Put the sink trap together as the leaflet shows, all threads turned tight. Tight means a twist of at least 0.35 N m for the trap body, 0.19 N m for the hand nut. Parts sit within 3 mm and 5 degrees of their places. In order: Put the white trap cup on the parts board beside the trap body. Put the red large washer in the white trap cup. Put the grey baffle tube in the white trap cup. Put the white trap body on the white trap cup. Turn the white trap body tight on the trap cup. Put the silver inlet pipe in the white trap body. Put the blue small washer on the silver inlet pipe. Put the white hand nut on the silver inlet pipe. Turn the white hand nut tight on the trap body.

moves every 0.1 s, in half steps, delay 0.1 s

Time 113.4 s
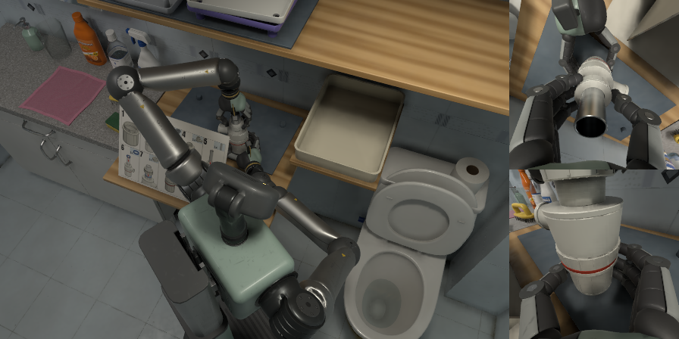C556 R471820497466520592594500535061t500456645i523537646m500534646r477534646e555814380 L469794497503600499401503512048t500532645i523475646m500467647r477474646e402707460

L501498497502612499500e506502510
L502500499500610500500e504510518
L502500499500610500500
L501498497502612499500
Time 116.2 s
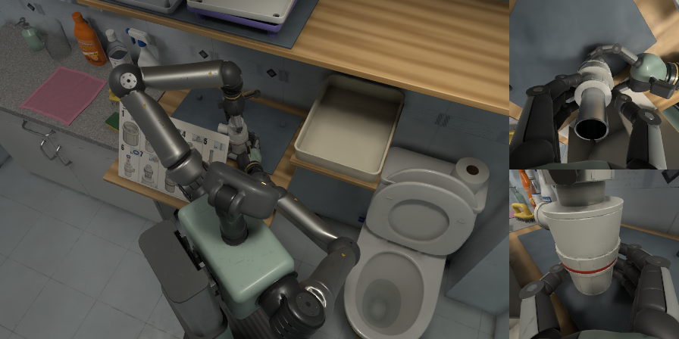C556 R470820497466520592594500535061t500456645i523537647m500534646r477534646e555814380 L469795496499600503529503404051t500533645i523474646m500465647r477474646e404706460

L502500499500416500500t500501500i500499500m500499500
L502498499500396500500t500503500i500497500m500497500r500497500
L501498497499392498500t500506499i500490500m500494499r500491500
L501498497499390498500t500508500i500488501m500493500r500488501
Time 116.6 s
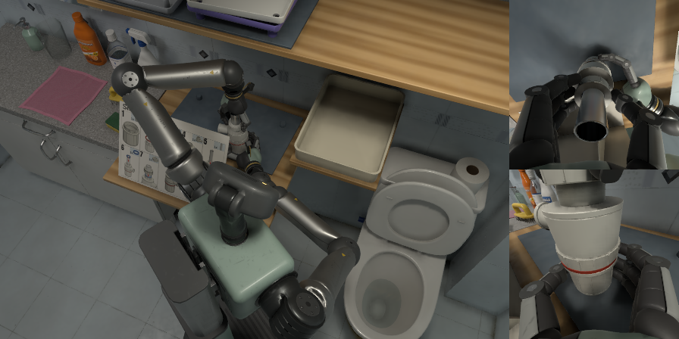C556 R471820497466520592594500535061t500456645i523537647m500534646r477534646e555814380 L470795497498600501584503446056t500536645i523471646m500462647r477470646e404708463

L499498498499392498500i500490501m500495500e505504509
L499498498500392500500t500504500m500499500e510488494
L499496498500392500500i500497500m500501500
L499496498499394498500m500502500
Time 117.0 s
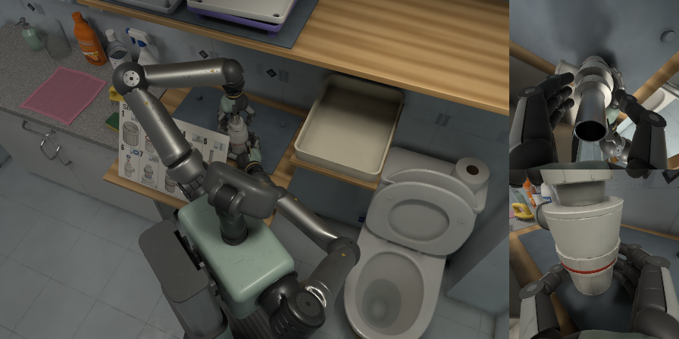C556 R471820497466520592594500535061t500456645i523537646m500534646r477534646e555814380 L470795497498600500597502524066t500542645i523461647m500458647r477460647e405707463

L497498499499390498500e496510509
L497500499500390500500e504492495
L499498498500392500500
L500498496500392500500
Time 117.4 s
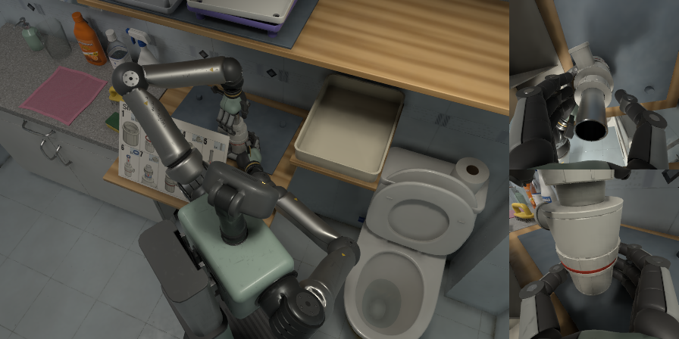C556 R471820497466520592594500535061t500456645i523537646m500534646r477534646e555814380 L469795497499600498549502587065t500542645i523460647m500460647r477460647e404708464

L498498497500392500500e493508504
L496498498500392500500e501492490
L498498497500392500500
L500498496500390500500e493508504
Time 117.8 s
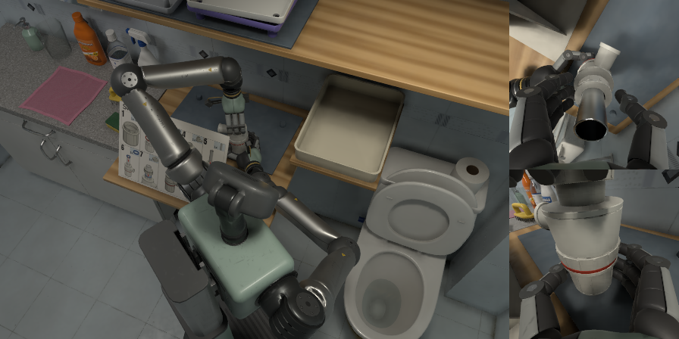C556 R471820497466520592594500535061t500456645i523537646m500534646r477534646e555814380 L469795497500600498471502596065t500542645i523460647m500460647r477460647e403709463

L498498497500392500500
L498498497500392500500e499494494
L500498496500392500500e501490490
L499496494500392500500
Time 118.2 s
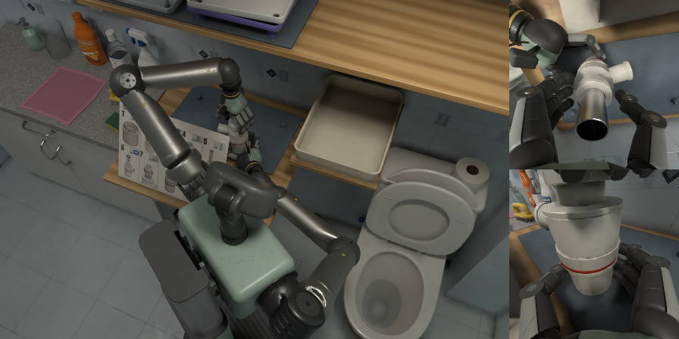C556 R471820497466520592594500535061t500456645i523537647m500534646r477534646e555814380 L469795497501600499411501545065t500542645i523460647m500460647r477460647e402708463

L500498496500392500500
L498498497500390500500e501500502
L498498497500390500500e506488491
L501498495500392500500
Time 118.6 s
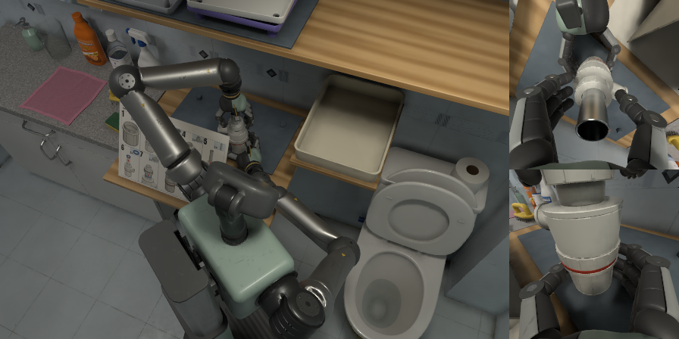C556 R470820497466520592594500535061t500456645i523537647m500534646r477534646e555814380 L469795497500600500406500466065t500542645i523460647m500460647r477460647e402709462

L501498495499394498500
L501498497499390498500e497512511
L501498497499398498500e504498502
L500498496500438500500
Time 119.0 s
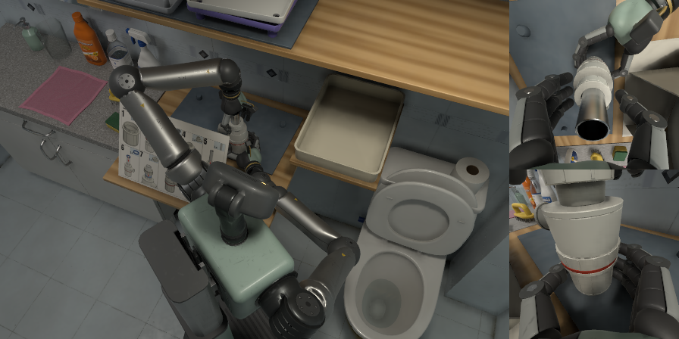C556 R470820497466520592594500535061t500456645i523537647m500534646r477534646e555814380 L469795497501600500458501409065t500542645i523460647m500460647r477460647e401710464

L500498496500478500500
L501498497500496500500
L499498498
Lt500498500i500502500m500502500r500502500
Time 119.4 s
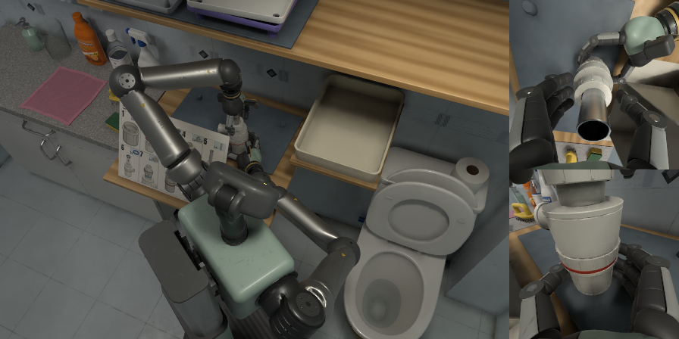C556 R470820497466520592594500535061t500456645i523537647m500534646r477534646e555814380 L469795497500600500467500405065t500542645i523460647m500460647r477460647e402710464

Lt500495500i500505500m500505500r500505500
Lt500491500i500509500m500508500r500509500
L501498497500502500500t500489500i500511500m500511500r500511500
L501498497500510500500t500488500i500512500m500512500r500512500
L498498497500546500500t500488500i500512500m500501500r500512500
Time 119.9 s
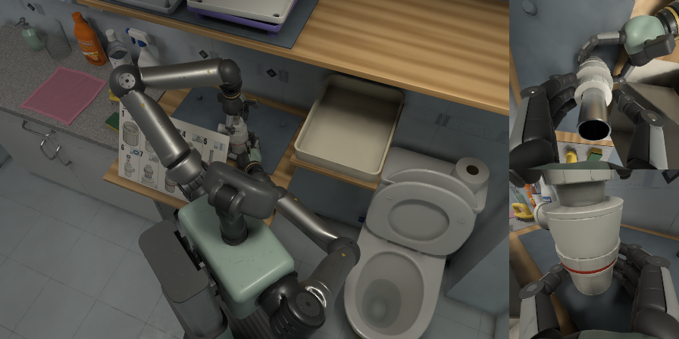C556 R470820497466520592594500535061t500456645i523537647m500534646r477534646e555814380 L469795497500600500466500406050t500534645i523469647m500467647r477469647e402710464

L498498497500584500500t500498499i500499500m500502499r500500499e507488489
L499498498503604501500t500495498i500499499m500506498r500499499
L499498498503608501500t500491496i500501498m500510497r500501498
L499498498500608500500t500490497m500509498r500503499
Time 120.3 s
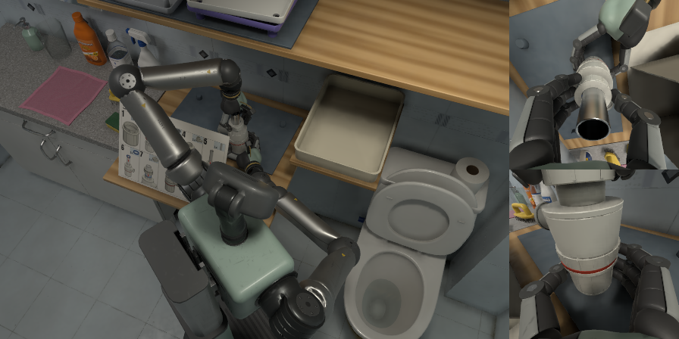C556 R471820497466520592594500535061t500456645i523537647m500534646r477534646e555814380 L469795497500600500417500444048t500532645i523473646m500466647r477473646e403707461

L499498498500608500500t500489497i500504499m500510498r500504499e501502506
L499498498500608500500m500511499
L500498500502610499500
L501496497503606501500
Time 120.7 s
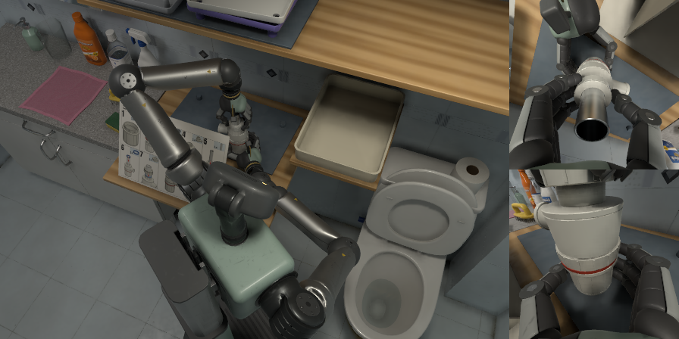C556 R470820497466520592594500535061t500456645i523537647m500534646r477534646e555814380 L469795497500600499402501521047t500531644i523474646m500466647r477474646e403706461

L501496497501608502500e504502507
L501498497501608502500e500512516
L502498499500610500500
L502498499500608500500
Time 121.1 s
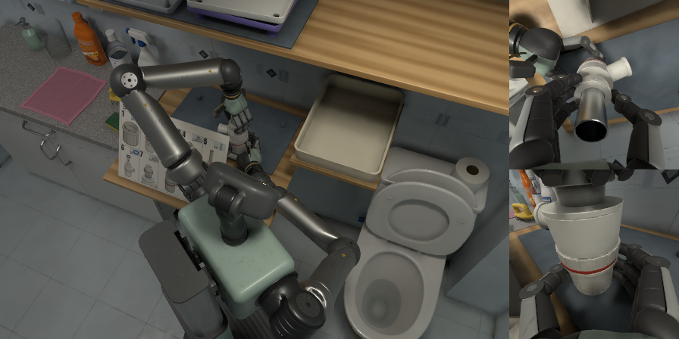C556 R471820497466520592594500535061t500456645i523537647m500534646r477534646e555814380 L469795497500600499447501585047t500531644i523474646m500466647r477474646e404707462

L501498497503608501500e504498502
L501498497503610501500e499508510
L501498497500610500500
L501498497500610500500
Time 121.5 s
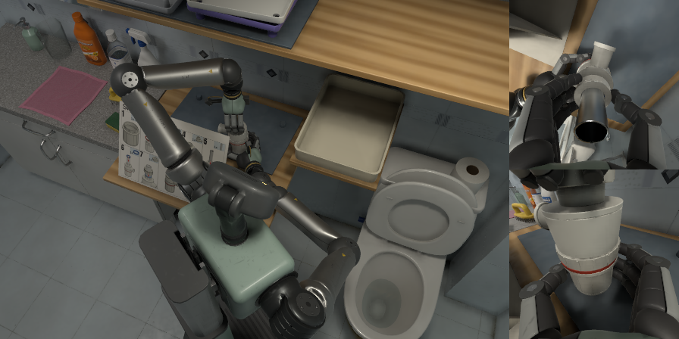C556 R471820497466520592594500535061t500456645i523537647m500534646r477534646e555814380 L469796497500600500525500597047t500531644i523474646m500466647r477474646e404706462

L501498495502608499500e501500502
L501496495503606501500e496510509
L500498496503608501500
L500498496500608500500
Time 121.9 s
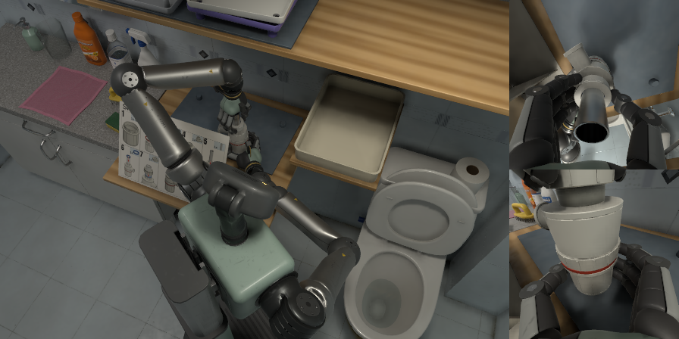C556 R471820497466520592594500535061t500456645i523537647m500534646r477534646e555814380 L470796497500600500587500549047t500531644i523474646m500466647r477474646e404707462

L500498496500608500500e501500502
L500498496500608500500e497510511
L500498496502608499500
L500498496502608499500
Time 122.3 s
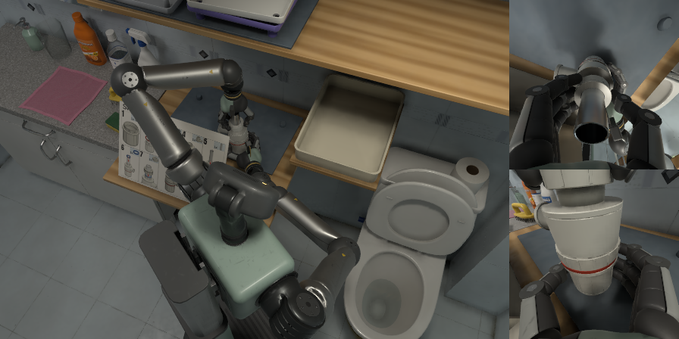C556 R471820497466520592594500535061t500456645i523537647m500534646r477534646e555814380 L470796497500600500596500471047t500531644i523474646m500466647r477474646e404707462

L499498494503608501500
L500498496501608502500e498508508
L498498497500600500500
L499498498500562500500
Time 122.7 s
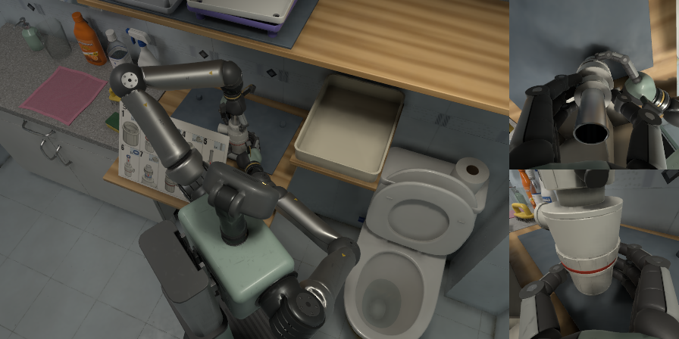C556 R471820497466520592594500535061t500456645i523537647m500534646r477534646e555814380 L470796496500600501545501411047t500531644i523474646m500466647r477474646e403707461

L498496497500524500500
hold
hold
Lt500492499i500502500m500509498
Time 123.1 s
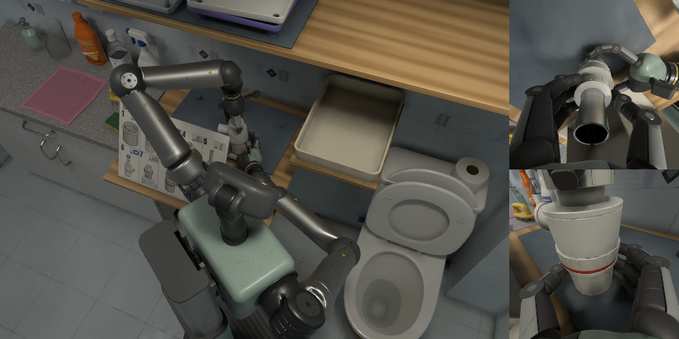C556 R471820497466520592594500535061t500456645i523537647m500534646r477534646e555814380 L469796496500600501527501404047t500531644i523474646m500466647r477474646e403706461

Lt500497500i500501500m500503500r500501500
Lt500501500i500499500m500499500r500499500
L501498497500494500500
L501498497500456500500t500501500i500498500m500499500r500498500
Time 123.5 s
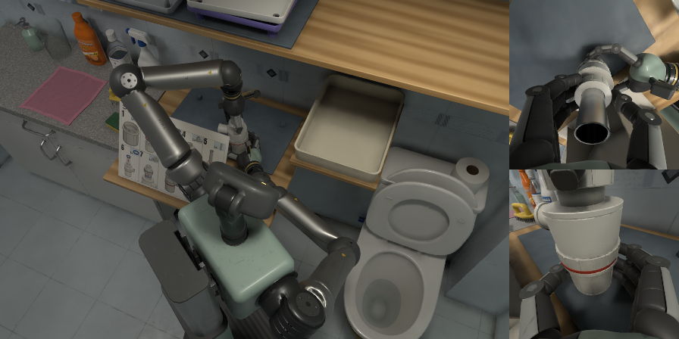C556 R471820497466520592594500535061t500456645i523537647m500534646r477534646e555814380 L469796496500600501529500404050t500533645i523473646m500465647r477473646e403706461

L501498497500414500500m500499500
L501498497499396498500t500503500i500497500m500497500r500497500
L499498498499394498500t500507499i500491500m500494499r500491500
L499498498500392500500t500508499i500489500m500493499r500489500e504502507
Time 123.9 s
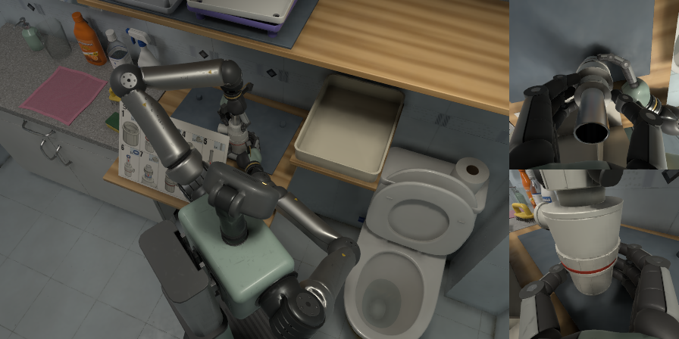C556 R470820497466520592594500535061t500456645i523537647m500534646r477534646e555814380 L470796497500600500584500446056t500536645i523470646m500462647r477470646e402709464

L502498499500390500500t500506500m500496499e509490499
L501498497500392500500i500494501m500499500
L499498498500392500500m500502500
L497498499499390498500e501508509
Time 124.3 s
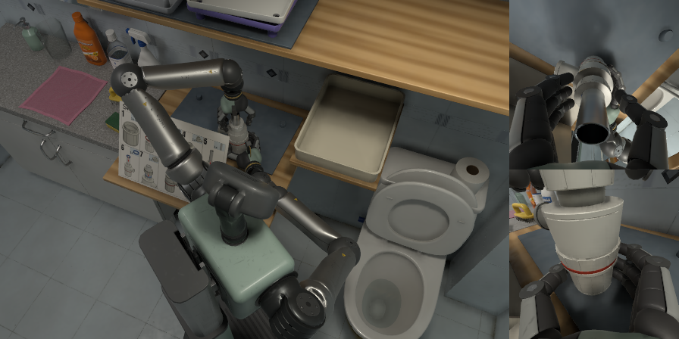C556 R471820497466520592594500535061t500456645i523537647m500534646r477534646e555814380 L470796497499600500597500524065t500541645i523460647m500459647r477461646e403709464

L499498498499390498500r500499501e508490493
L499498498500390500500
L499498498500392500500
L499498498499392498500
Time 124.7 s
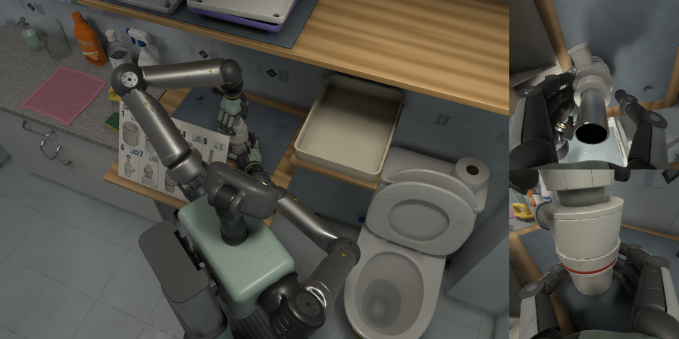C556 R471820497466520592594500535061t500456645i523537647m500534646r477534646e555814380 L470796497500600500549500587064t500542645i523460647m500460647r477460647e403709464

L497498499499392498500e505492492
L498498497498390501500
L499496494498390501500
L498498497500392500500e494512509
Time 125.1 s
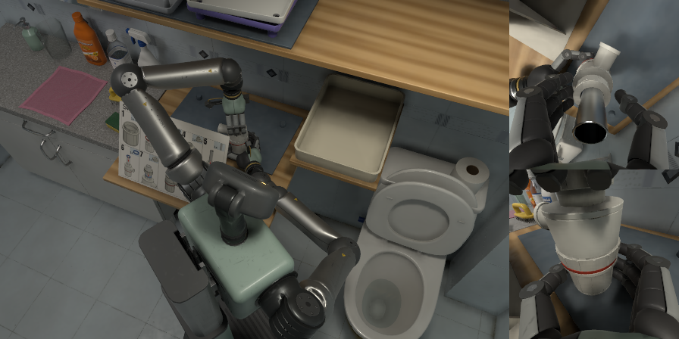C556 R471820497466520592594500535061t500456645i523537647m500534646r477534646e555814380 L469796497500600499470501595064t500542645i523460647m500460647r477460647e403709464

L496498498500392500500e502492492
L498498497500392500500e504488491
L500496496500390500500
L500498496499392498500
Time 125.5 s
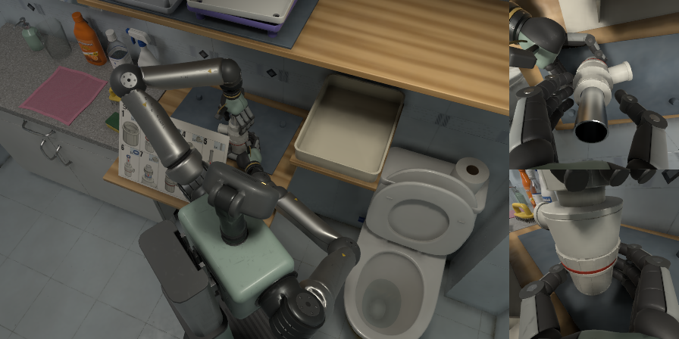C556 R471820497466520592594500535061t500456645i523537647m500534646r477534646e555814380 L469796497500600500410500543064t500542645i523460647m500460647r477460647e403709463

L498500497499392498500e497502499
L500498496500392500500e505488490
L500496493500390500500
L501498495500392500500
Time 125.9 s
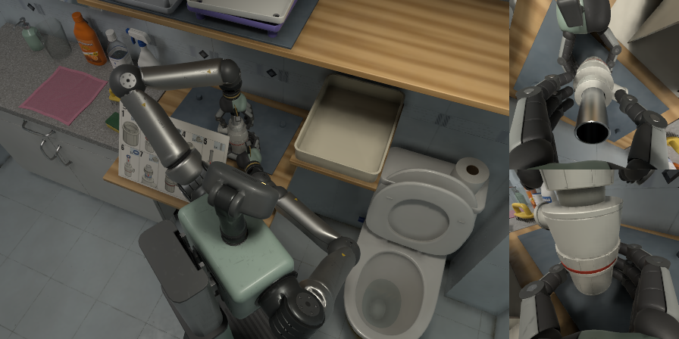C556 R471820497466520592594500535061t500456645i523537647m500534646r477534646e555814380 L469796496500600500406500465064t500542645i523460647m500460647r477460647e402709463

L500500496499392498500e497510511
L501498497499390498500e505490492
L500496496500398500500
L500498496500436500500e504496500
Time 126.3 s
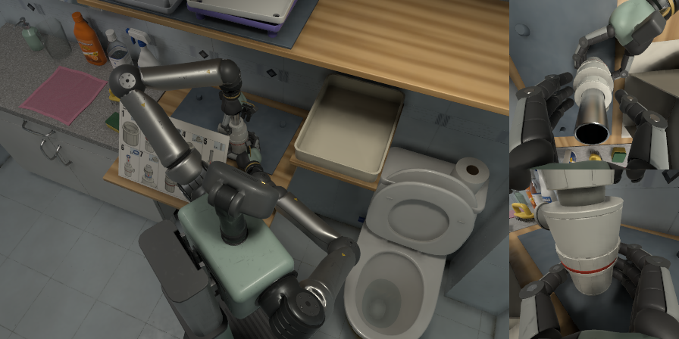C556 R471820497466520592594500535061t500456645i523537647m500534646r477534646e555814380 L469796496500600500459500409064t500542645i523460647m500460647r477460647e402709463

hold
L499498498
hold
Lt500498500i500502500m500502500r500502500
Lt500495500i500505500m500505500r500505500
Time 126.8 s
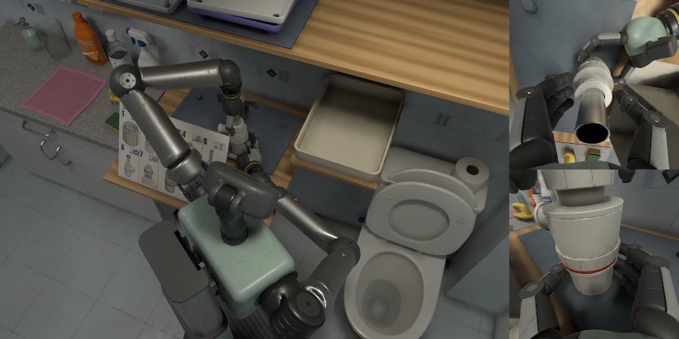C556 R471820497466520592594500535061t500456645i523537647m500534646r477534646e555814380 L469796496501600500469500405064t500541645i523460647m500460647r477460647e402709463

Lt500491500i500508500m500508500r500508500
Lt500489500i500511500m500511500r500511500
L500498496500508500500t500488500i500512500m500512500r500512500
L498498497501546502500t500488500i500512500m500499500r500512500
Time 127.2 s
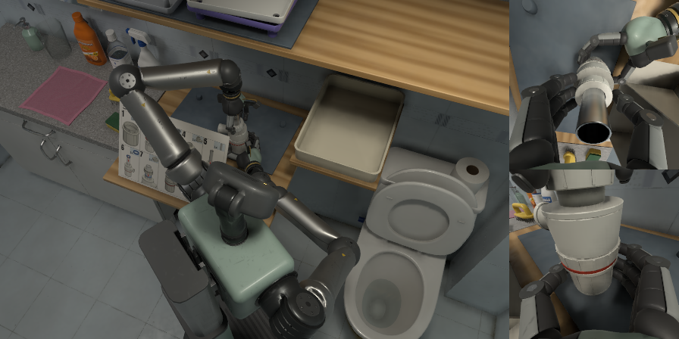C556 R471820497466520592594500535061t500456645i523537647m500534646r477534646e555814380 L469796496501600500466500406049t500533645i523470647m500467647r477470647e402709463

L499498498501586502500t500498499i500500499m500503499r500500499
L499500498500606500500t500495498i500499499m500507498r500499499
L499498498502608499500t500492497i500500498m500511498r500501498
L499498498502608499500m500509498e499504503
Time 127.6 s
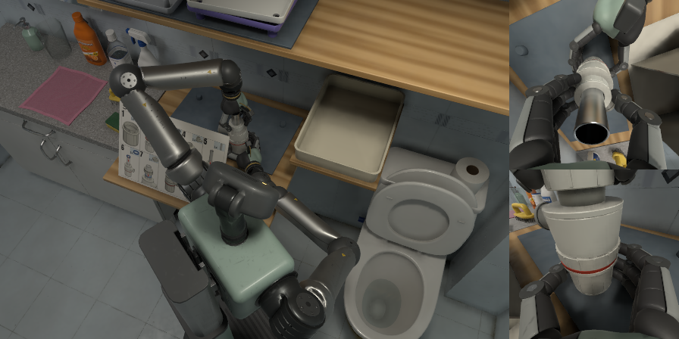C556 R471820497466520592594500535061t500456645i523537647m500534646r477534646e555814380 L469796497500600500413500451048t500532645i523473646m500466647r477473646e403707461

L499498498500608500500t500489497i500504499m500511498r500504499
L500498500501610502500t500489498
L502498499503608501500
L501498497502608499500i500502500m500512498e498512513
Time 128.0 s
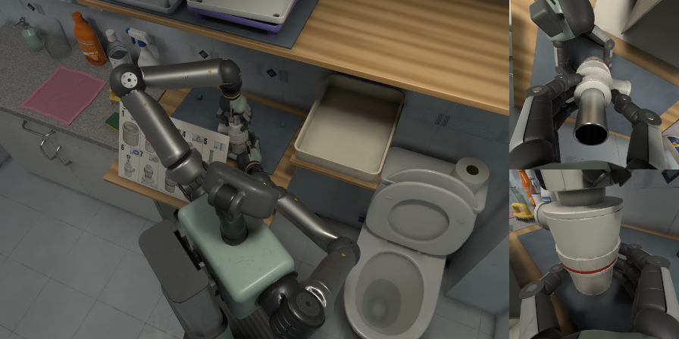C556 R471820497466520592594500535061t500456645i523537647m500534646r477534646e555814380 L469796497500600500404500529048t500531645i523474646m500466647r477474646e404706460

L499498498500608500500
L500498500500610500500
L501498497501610502500
L502498496503610501500e500508512
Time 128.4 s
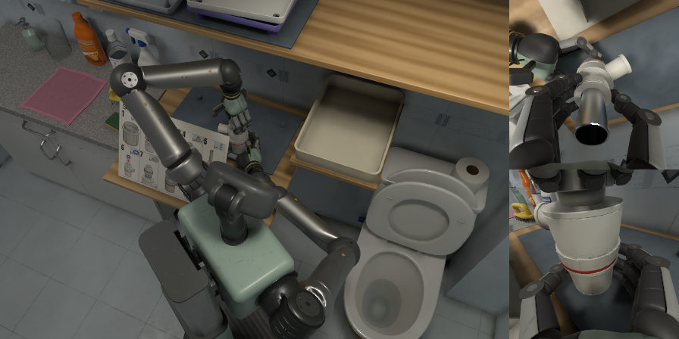C556 R471820497466520592594500535061t500456645i523537647m500534646r477534646e555814380 L469796497500600499455501589048t500531645i523474646m500466647r477474646e404705461

L502498496502610499500
L501498497500608500500
L501498497501608502500
L502498496501608502500e500510512
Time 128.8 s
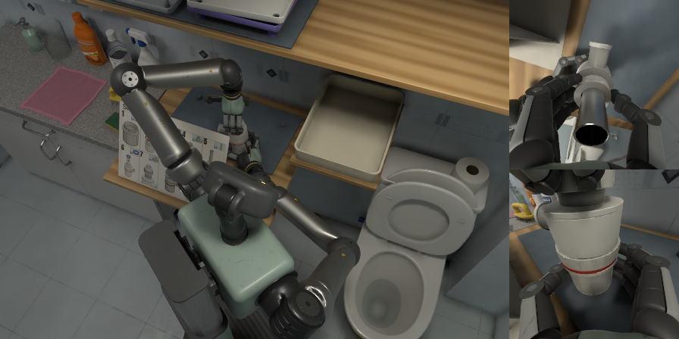C556 R471820497466520592594500535061t500456645i523537647m500534646r477534646e555814380 L469796497499600500534500594048t500531645i523474646m500466647r477474646e405705461

L501498495500608500500
L501498497500608500500
L500498496500610500500
L501498495500610500500e499504505
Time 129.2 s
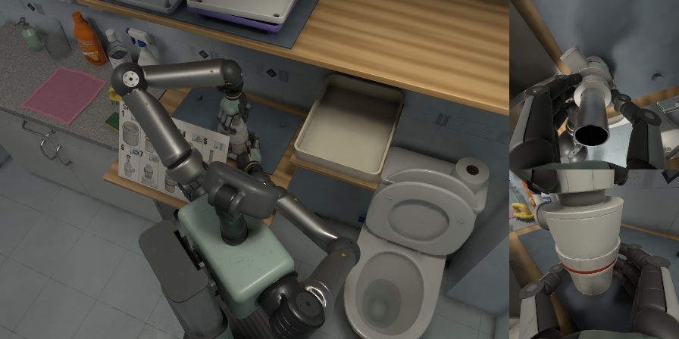C556 R471820497466520592594500535061t500456645i523537647m500534646r477534646e555814380 L470796497499600500591501540048t500531645i523474646m500466647r477474646e405705461

L500498496502610499500e493514511
L498498497502608499500
L497498495501610502500
L499498494501608502500e500502504
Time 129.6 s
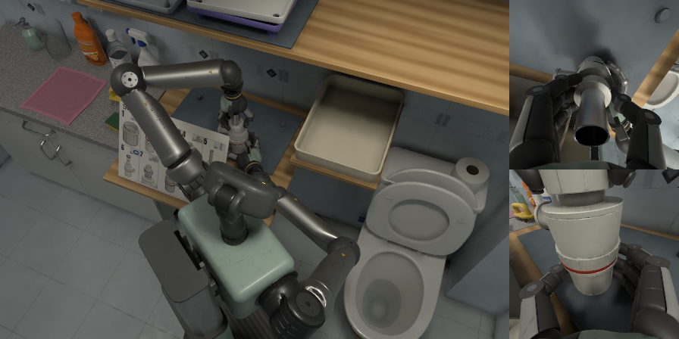C556 R470820497466520592594500535061t500456645i523537647m500534646r477534646e555814380 L470796497500600500592500460048t500531645i523474646m500466647r477474646e404706461

L500498496500608500500e494516513
L498498497502608499500
L498498497503600501500
L500498496501564502500
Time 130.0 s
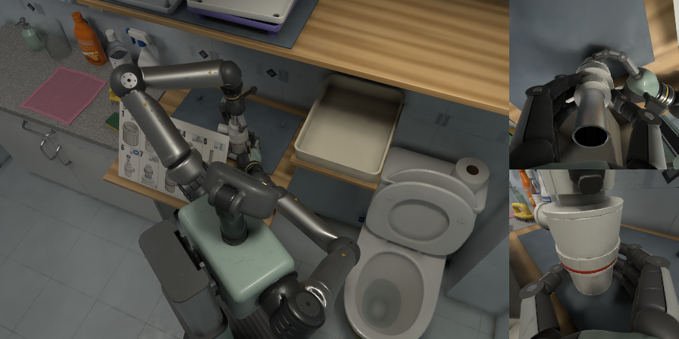C556 R471820497466520592594500535061t500456645i523537647m500534646r477534646e555814380 L469796496500600501537501407048t500531645i523474646m500466647r477474646e403707461

L501498497500524500500
hold
hold
Lt500492499m500509499r500502500
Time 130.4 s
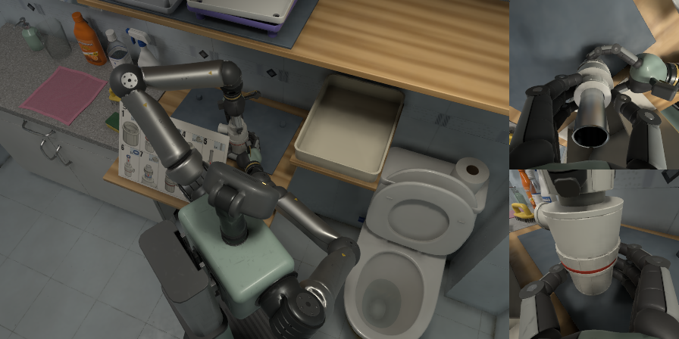C556 R471820497466520592594500535061t500456645i523537647m500534646r477534646e555814380 L470796496500600500527500404048t500531645i523474646m500466647r477474646e404706461

Lt500497500i500501500m500503500r500501500
Lt500501500i500499500m500499500r500499500
L498498497500494500500
L499498498500458500500t500501500i500498500m500499500r500499500
L501498497500418500500m500499500r500499500
L501498497500400500500t500503500i500496500m500497500r500497500
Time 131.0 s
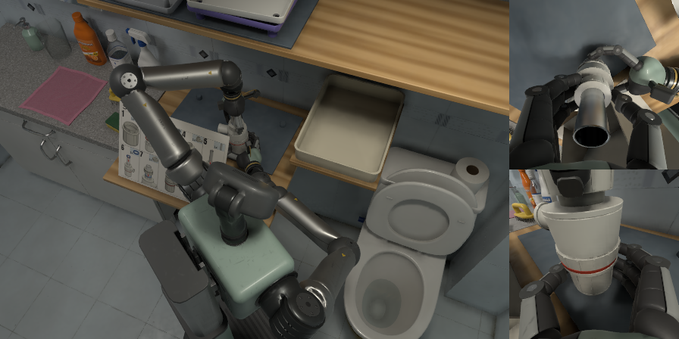C556 R471820497466520592594500535061t500456645i523537647m500534646r477534646e555814380 L469796496500600500547500412051t500533645i523473646m500464647r477473646e403707462

L501498497500396500500t500507499i500491500m500493499r500491500
L501498497499396498500t500509499i500489500m500492499r500489500
L499498498499394498500t500507500m500495500e500508512
L500498500500394500500t500504500m500499500r500494500e510488497
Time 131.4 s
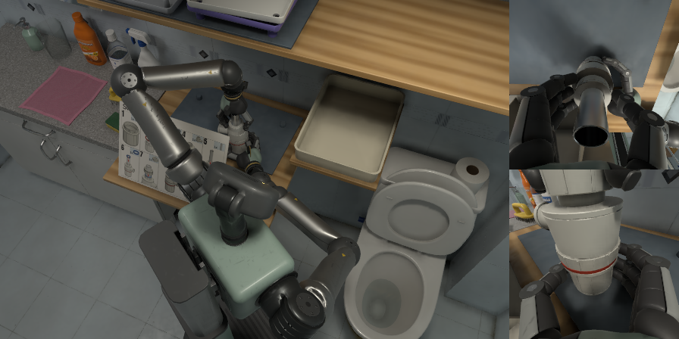C556 R471820497466520592594500535061t500456645i523537647m500534646r477534646e555814380 L470796497500600500595500470064t500539645i523464646m500458646r477464646e402710464

L499498498500394500500m500502500
L501498497500394500500i500498501m500503500
L499498498499394498500
L497498499499394498500e506490494
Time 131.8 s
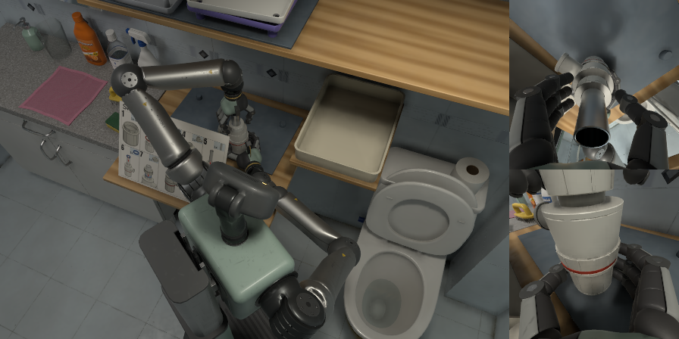C556 R471820497466520592594500535061t500456645i523537647m500534646r477534646e555814380 L470796497500600500589500546065t500542645i523460646m500459646r477461646e403710465

L499498498500396500500
L500496496500396500500e504498500
L498498497499394498500
L497498499499394498500e499508505
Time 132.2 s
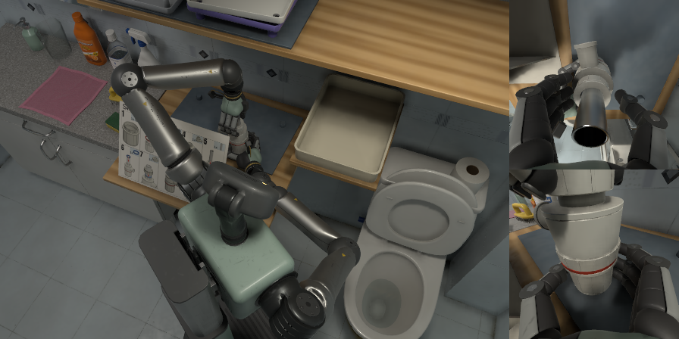C556 R471820497466520592594500535061t500456645i523537647m500534646r477534646e555814380 L470796497500600500530500595065t500542645i523460647m500459647r477460646e402710464

L499498498500404500500e507490496
L498498497498438501500
hold
hold
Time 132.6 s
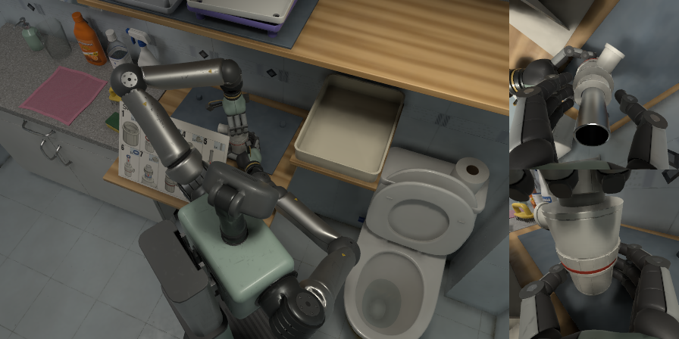C556 R471820497466520592594500535061t500456645i523537647m500534646r477534646e555814380 L469796497500600499474501596065t500542645i523460647m500459647r477460646e403708464

hold
L501498497t500498500i500502500m500502500r500502501
Lt500495500i500505500m500505500r500505501
Lt500491500i500508500m500509500r500509500
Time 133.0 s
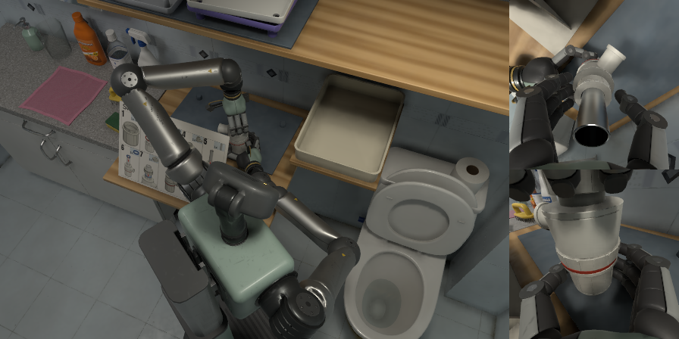C556 R471820497466520592594500535061t500456645i523537647m500534646r477534646e555814380 L469796497500600499474501597062t500541645i523461647m500461647r477462647e403708464

L498498497502508499500t500489500i500511500m500511500r500511500
L501498497502540499500t500488500i500512500m500512500r500512500
L501498497501572502500t500488500i500512500m500499500r500511500
L501498497501588502500t500497499i500500499m500503499r500500499e514482489
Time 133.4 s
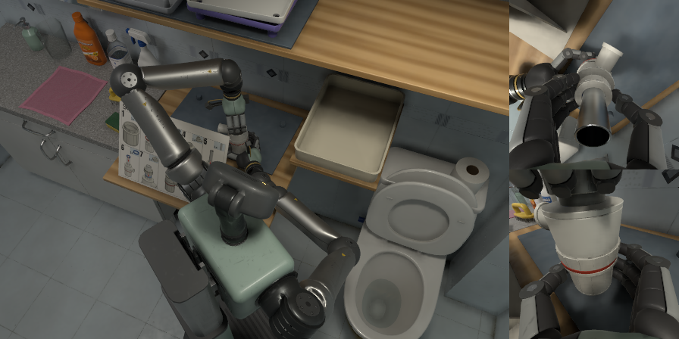C556 R470820497466520592594500535061t500456645i523537647m500534646r477534646e555814380 L469796497500600499501501600049t500532645i523473647m500466647r477474647e404707463

L501498497500592500500t500492498i500500499m500508498r500500499
L500498496500590500500t500486495i500503498m500514497r500503498e498508508
L500498496502588499500t500485495i500505498r500505498
L501498497502568499500t500483495i500507498m500516497r500508498
